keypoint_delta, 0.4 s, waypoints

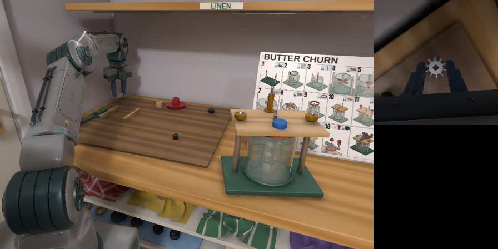R -301 337 1074, -8 99 11, 75 -1 66, 33. Base. Camera 390, 0 42 91, 100 0 0

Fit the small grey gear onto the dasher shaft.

R581490373530500530486501478
